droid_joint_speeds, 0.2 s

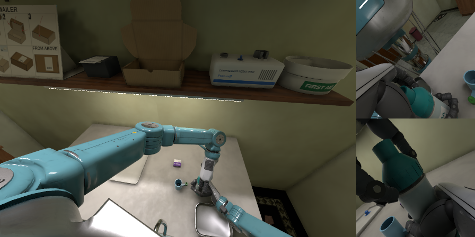R joints 40 12 -106 50 46 35 87, 367 79 847, -25 93 -27, 97 26 -1, 0, tips 16 37 121, 21 56 122, 6 44 118. L joints 65 6 -88 58 100 -93 -120, 377 40 933, 0 -1 -100, 99 17 0, 66, tips 15 -6 124, 21 -88 126, 4 -88 125. Torso joints 447. Base. Camera 106 37 1514, 69 34 -64, 44 -90 0

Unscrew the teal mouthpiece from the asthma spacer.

[0.00, 0.00, 0.00, -0.01, 0.00, 0.00, 0.00, 1.00, 0.000, 0.000, 0.000, 0.000, 0.000, 0.000, 0.000, 0.000, 0.000, 0.15, -0.61, -0.42, -0.42, -0.49, -0.69, -1.73, 0.32, 0.000, -0.008, 0.000, 0.000, 0.008, 0.000, 0.000, 0.006, 0.000, 0.001, 0.000, 0.000, 0.00]
